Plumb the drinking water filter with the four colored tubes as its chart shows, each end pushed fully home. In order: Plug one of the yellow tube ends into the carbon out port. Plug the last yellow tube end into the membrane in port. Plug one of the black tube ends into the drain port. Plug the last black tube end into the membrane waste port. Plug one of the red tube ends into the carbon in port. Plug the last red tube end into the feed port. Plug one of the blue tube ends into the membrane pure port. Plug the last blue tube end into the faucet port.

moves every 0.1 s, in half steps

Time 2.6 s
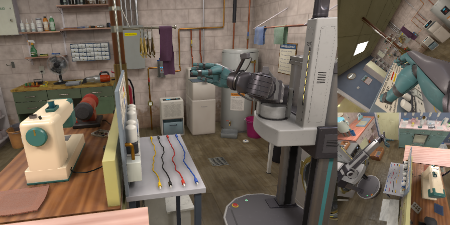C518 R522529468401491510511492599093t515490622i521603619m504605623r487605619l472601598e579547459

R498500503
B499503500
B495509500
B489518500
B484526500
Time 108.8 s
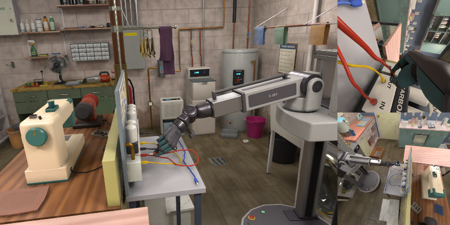C518 R481620485419559496505500400000t511542621i518562622m507533571r492529564l483531556e543583523

R482530427498484499500
R482532444498490499500
R484532460498492499500t511525488i503475491
R486526471500494500500t510517493i501484495m500500499
R490520479500496500500t508512495i501489497
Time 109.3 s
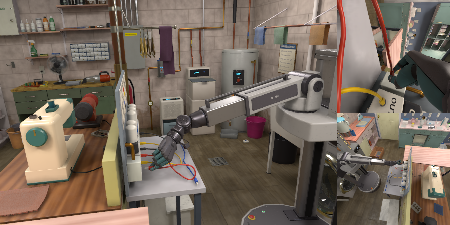C518 R477628472420559489514500401000t517540622i516563622m507533570r492529564l483531556e535590513

R495512489t504513495
Rt501513495
hold
hold
hold
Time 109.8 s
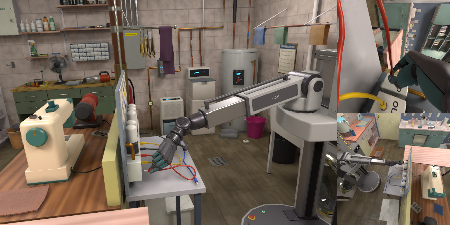C518 R477629471420559489514500401000t516540622i516563622m507533570r492529564l483531556e534592512

hold
R498498503t501513495i502488497
hold
hold
R501498503
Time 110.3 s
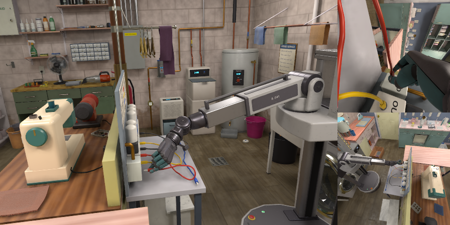C518 R477628471420559489514500401000t515540622i516563622m507533570r492529564l483531556e534591512

hold
hold
Rt501513495
hold
hold
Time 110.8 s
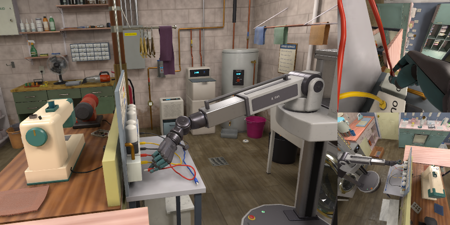C518 R477628471420559489514500401000t513540622i516563622m507533570r492529564l483531556e534591512

hold
hold
hold
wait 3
R495500504501504496500
R491500503501508491500
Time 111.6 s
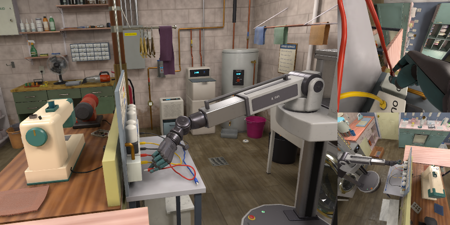C518 R477628471421560490513500401000t513540622i516563622m507533570r492529564l483531556e534591512

R491500503501510491500
R492500502501510491500
R490500500
R486500500
R486500500t502512496i501487497
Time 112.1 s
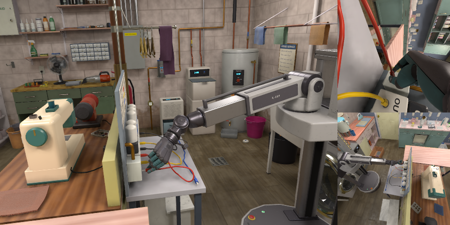C518 R475629471424565495507500400000t513540622i516563622m507533570r492529564l483531556e531589510

R487498498
R486498500
R482500502t503516493i503484495
R482502502t503520491i503481494
R481502504t503523489i504478493
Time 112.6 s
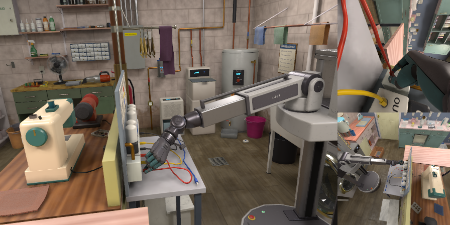C518 R471629471424565495507500400000t514540622i516562622m507533570r492529564l483531556e528590509

R478502504t503525487i504475491
R476502503t503527486i504472489
R476504503t502527486i503469487
R478504504t506530482i505471488
R478502504i505472489
